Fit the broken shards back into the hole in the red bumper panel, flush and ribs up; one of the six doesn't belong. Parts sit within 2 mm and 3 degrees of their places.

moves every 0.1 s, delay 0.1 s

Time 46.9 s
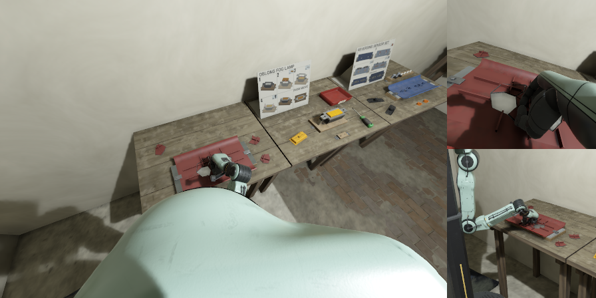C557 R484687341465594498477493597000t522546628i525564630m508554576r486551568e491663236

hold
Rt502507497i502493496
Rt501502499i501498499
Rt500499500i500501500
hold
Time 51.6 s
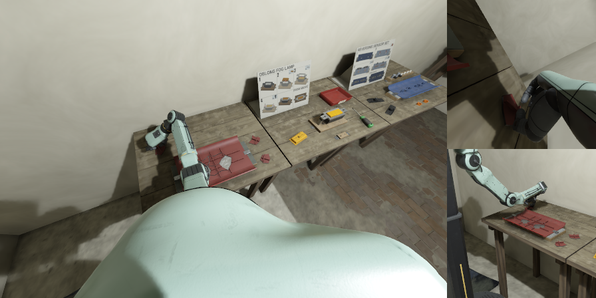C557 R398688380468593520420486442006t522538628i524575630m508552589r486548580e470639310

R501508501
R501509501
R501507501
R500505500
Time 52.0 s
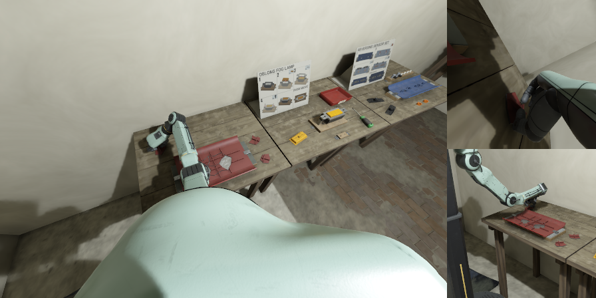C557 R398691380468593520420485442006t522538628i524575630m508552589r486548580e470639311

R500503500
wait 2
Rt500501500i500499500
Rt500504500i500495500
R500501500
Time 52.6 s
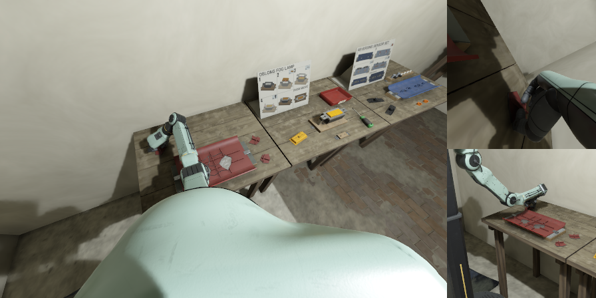C557 R398692380468593520420485442006t522538628i524575630m508552589r486548580e470639311

Rt500503500i500495500
Rt500502500i500495500
Rt500502500i501495500
Rt500503500i501495500
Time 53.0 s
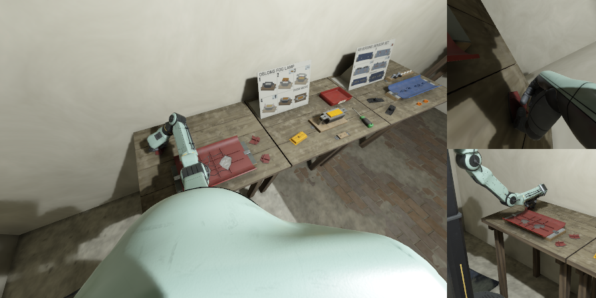C557 R398692380469593520420485442000t522542628i524569631m508552589r486548580e470639311

Rt500504500i500496500
Rt500504500i500497500
Rt500500499i500498499
Rt501504497i501495496m500500498r500501498
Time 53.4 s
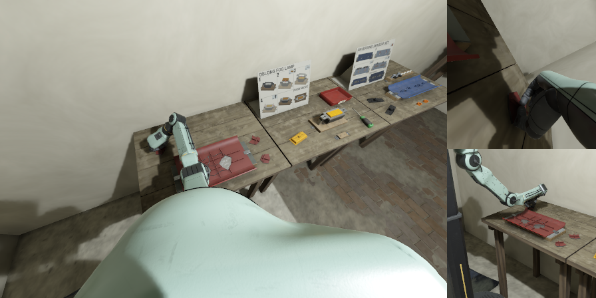C557 R398692380468593520420486442000t522545629i525564631m508552589r486548580e470639311

Rt502508495i502491494m500500496r500500496
Rt502509496i502491495
Rt501509496m500500496r500500496
Rm500500496r500500497
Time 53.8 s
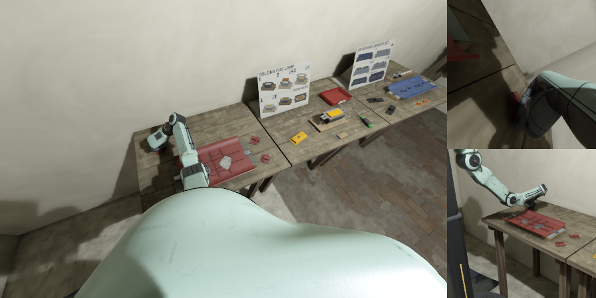C557 R398692380469593520420485442000t523545628i526563630m508552585r486548576e470639311

Rt501510496i501491495m500500496r500500497
Rt501509496m500500496r500501497
hold
Rm500500496r500501497
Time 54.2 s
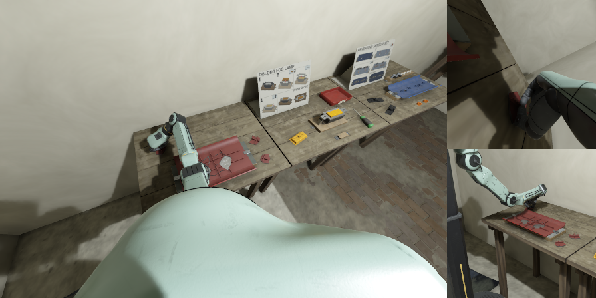C557 R398692380468593520420485442000t522546628i525563631m508552581r486549572e470639311

hold
Rm500501498r500501497
R500497500e500497500
R500491500e500492500
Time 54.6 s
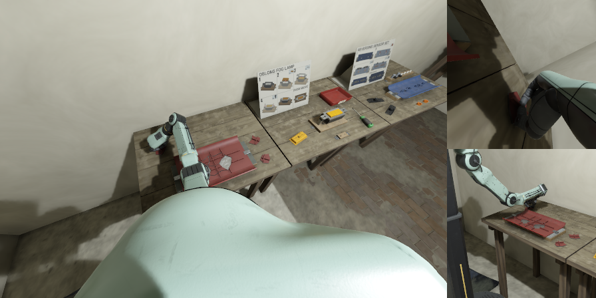C557 R398692380468593520420485442000t522546628i525563631m508553577r486550569e470639311

R500484500m500501499r500501499e500485500
R500479499e500481500
R500475499e500480499
R500476500e500480500
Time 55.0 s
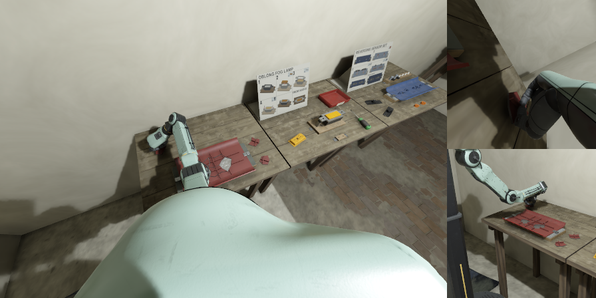C557 R398692380468593520420485442000t522546628i525563631m508554576r486551567e470639311

R500478500e500480500
R500480500e500480500
R500482500e500480500
R500481500e500480500
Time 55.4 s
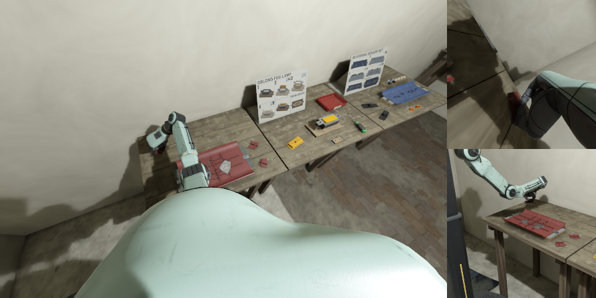C557 R398690380469593520420486442000t522546628i525563631m508554576r486551567e470639310

R500480500e500480500
R500480500e500480500
R500480500e500480500
R500480500e500480500
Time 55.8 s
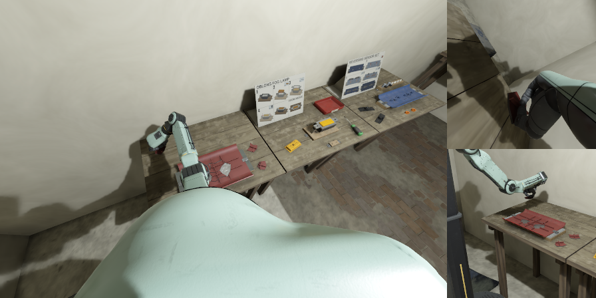C557 R398691380469593520420486442000t522546628i525563631m508554576r486551567e470639311

R501480500e500480500
R501480500e500480500
R500483500e500480500
R500488500e500481500
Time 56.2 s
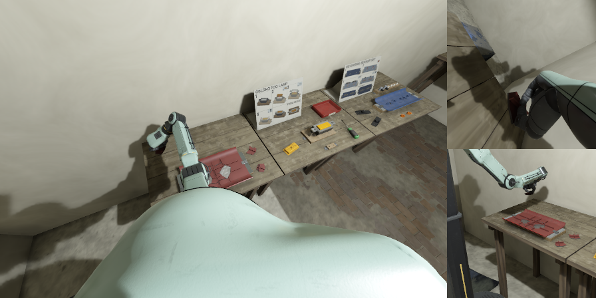C557 R398691380469593520420486442000t522546628i525563631m508554576r486551567e470639310

hold
R500499500
hold
hold
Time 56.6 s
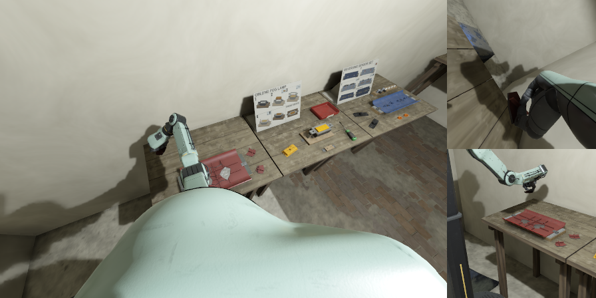C557 R398693380469593520420485442000t522546628i525563631m508554576r486551567e470639311

hold
R503498499500502500500
R506498498500506500500
R512499497500511500500
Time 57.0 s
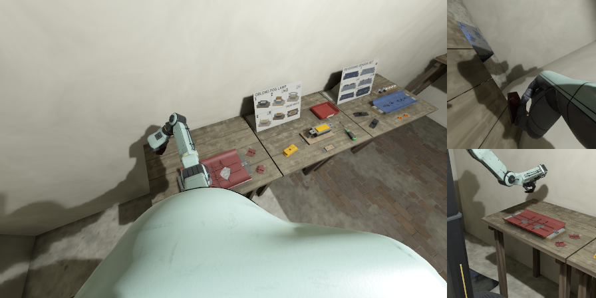C557 R399692380469593521418486444000t522546628i525563631m508554576r486551567e470639310

R517500496500516501500
R522502495501521501500
R526503494501524500500
R528504493500527500500
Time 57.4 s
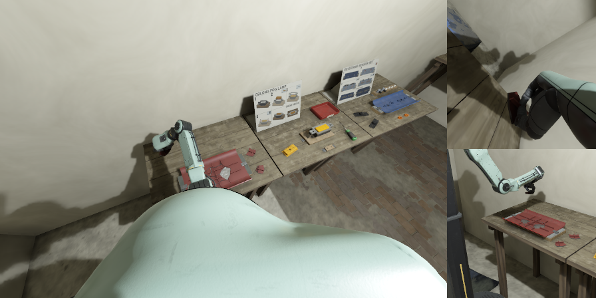C557 R408693378475592529406485468000t522546628i525563631m508554576r486551567e477649298

R529506492500528500500
R530507492500529500500
R530506493500529500500
R530506493501529500500
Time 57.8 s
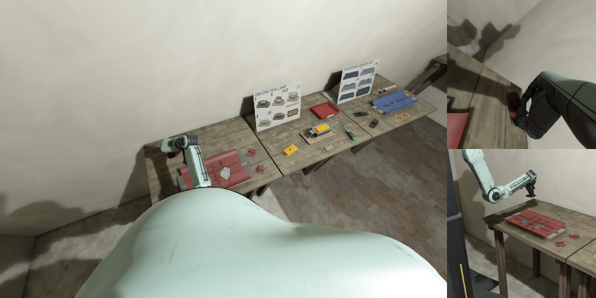C557 R421695376490593536402485511000t522546628i525563631m508554576r486551567e484659279

R530507492501529500500
R530508492500529499500
R530508493500530499500
R530508493500529499500
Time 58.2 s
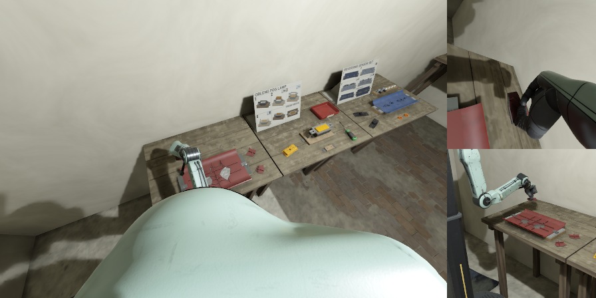C556 R436698372506593536416485552000t522546628i525563631m508554576r486551567e490663262

R529508493500528499500
R529508493501528499500
R528508492501528499500
R529508493500528499500
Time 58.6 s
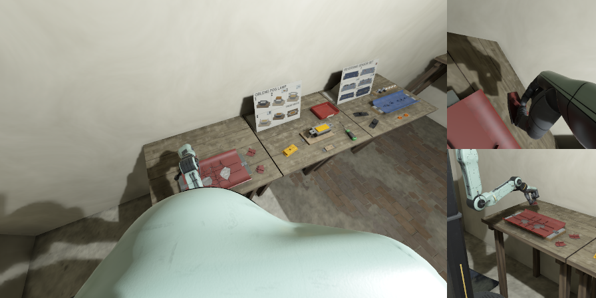C557 R451701368522593530450484585000t522546628i525563631m508554576r486551567e494664250

R529509493499529499500
R530509493500530499500
R530509492500530498500
R530509492499529498500
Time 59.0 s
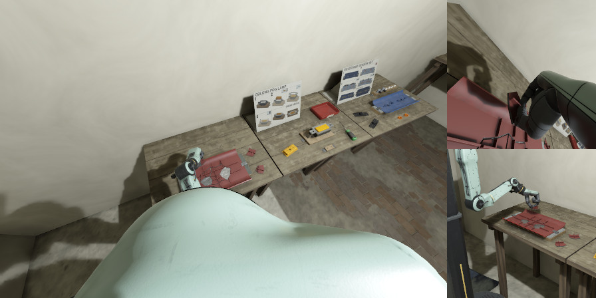C557 R463705365531593519487484598000t522546628i525563631m508554576r486551567e494664249

R529509492499529499500
R530509493499530499500
R530510492499530499500
R529510492499530499500
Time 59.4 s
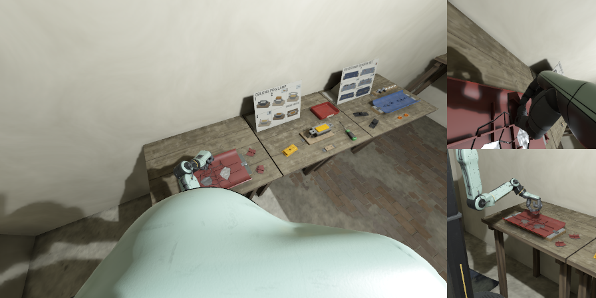C557 R477709361536593503531485594000t522546628i525563631m508554576r486551567e492664252

R529510492499530499500
R529510493499529499500
R530510492498529499500
R529510492498529499500
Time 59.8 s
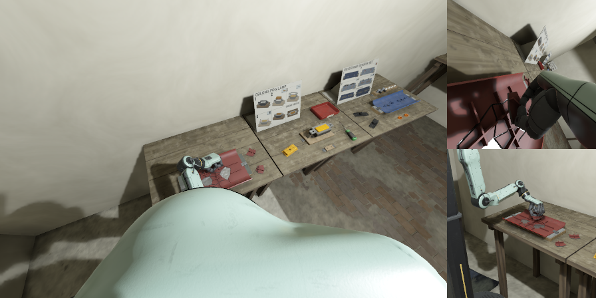C557 R490713356533594488568485572000t522546628i525563631m508554576r486551567e489663259

R527510493499528499500
R523510494499523499500
R518509495498519499500
R512507497498513500500
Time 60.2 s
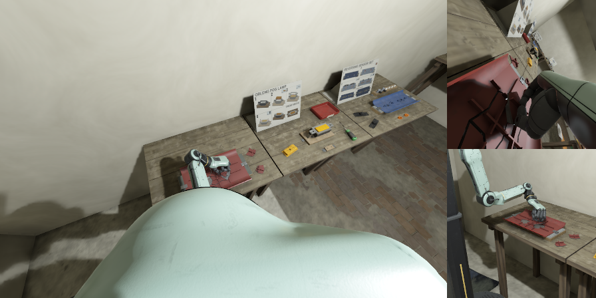C557 R501717353526593475590485541000t522546628i525563631m508554576r486551567e487662268

R507505498499508500500
R504503499
hold
hold
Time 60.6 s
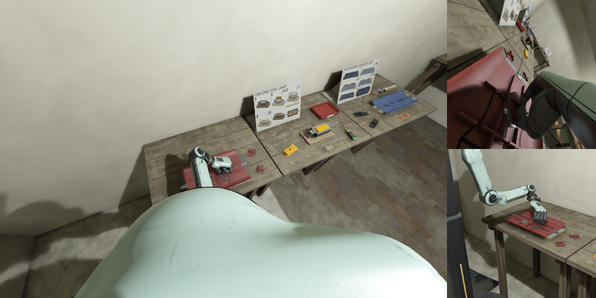C557 R504719352523593472594486531000t522546628i525563631m508554576r486551567e487661273

R500501500
R500505499500501500500
R500508498500502500500
R500507499
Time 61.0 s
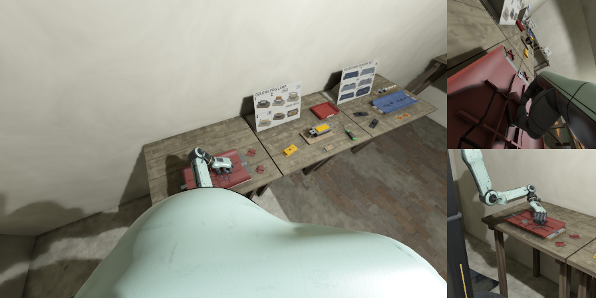C557 R504721351523593471594486530000t522546628i525563631m508554576r486551567e487661273

R500506500
R500504500
R500503500
hold
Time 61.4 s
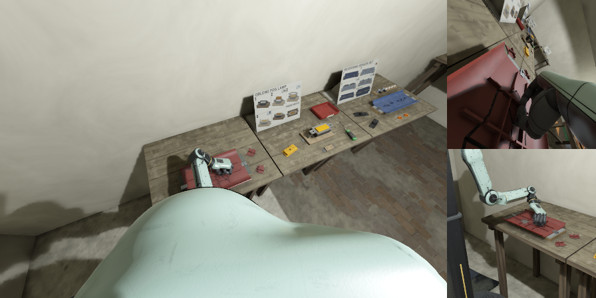C557 R504723351523593471594486530000t522546628i525563631m508554576r486551567e487661273

hold
R500500500t502507497i502493496
Rt501502499i501497499
Rt500499500i499500500
Ri499501500
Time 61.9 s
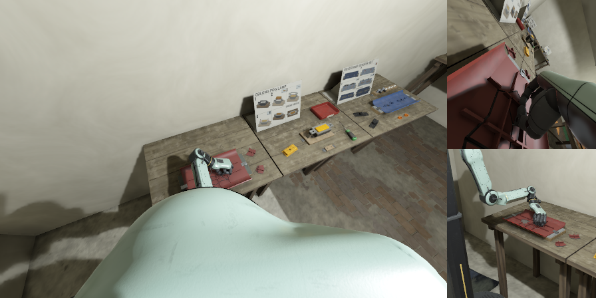C557 R504723351523593471594486530000t522546628i526563631m508554576r486551567e487661273

Rt499499500i499501500
Rt500499500i500501500
Rt500497500i500503500
Rt500492500i499510499m500499504r500499503
Rm500499507r500499506
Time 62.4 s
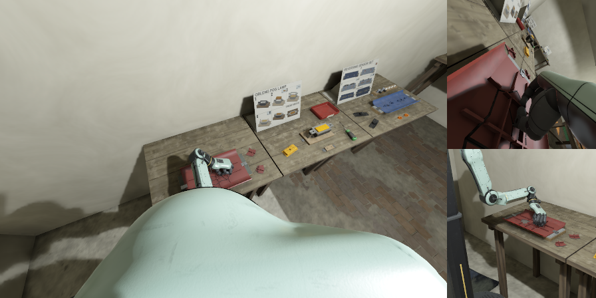C557 R504723351523593471594486530000t522542628i525567631m508554576r486551567e487660273

Rt500496500i499506500m500500507r500499506
R500499500t501499501m500500507r500499507
R500494500m500500506r500499506
R502489500501499500500t500501500m500499505r500499505
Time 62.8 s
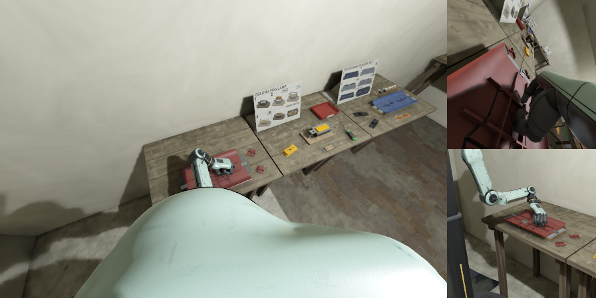C557 R504723351523593471594486530008t522537629i524574631m508553585r486549576e487661273

R512486501502495501500m500500502
R525485502503490502500m500500502
R540487505506484503500t500501500
R550490506508480504500
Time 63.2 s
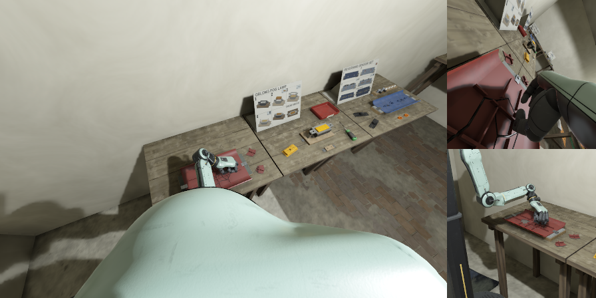C557 R511717353523595477591487539007t522537629i524575631m508553589r486549579e490662268

R549493505507480504500
R544496504506482503500
R541498505506483503500
R539500505506484504500
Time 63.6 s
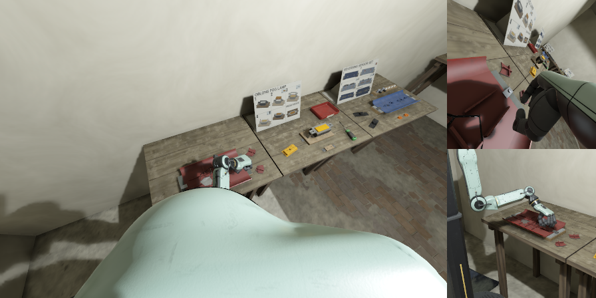C556 R532714356521598492577489563006t522538629i524575631m508553590r486549579e494664253

R538502505506484504500
R538503505505485504500
R537506504505485505500
R535509505504486505500
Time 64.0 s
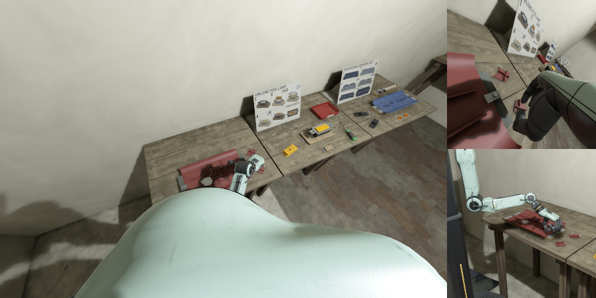C556 R548715359514599503561489579006t522538629i524575631m508553590r486549579e495664249

R533511505504487504500
R528516503503489503500
R520518502502493502500
R510515501501496501500
